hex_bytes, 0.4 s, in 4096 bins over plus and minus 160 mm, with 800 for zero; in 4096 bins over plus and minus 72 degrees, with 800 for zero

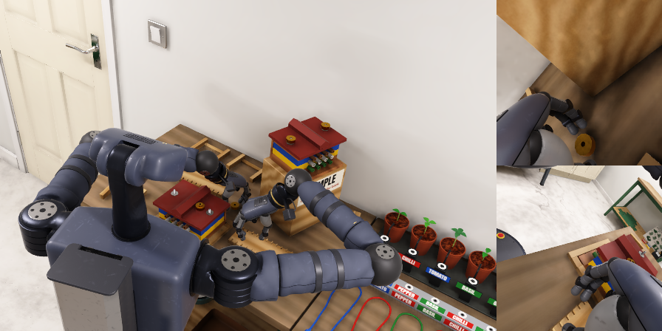R 85 1060 1066, 0 100 0, -100 0 8, 36, tips 15 21 124, 24 72 125, 6 72 125, -10 40 66, -22 39 60. L 37 1134 1279, 0 100 0, -82 0 -58, 40, tips 15 -19 124, 24 -75 125, 6 -74 126, -10 -41 66, -22 -39 60. Base. Camera 1153, 4 61 79, 100 -7 0

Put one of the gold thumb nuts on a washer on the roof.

8008008008008008009F88008008008008008008008008008008008008008008008017FD827800800800A9C7FD7CD7F68018347F6800841801800800800800800800800800800
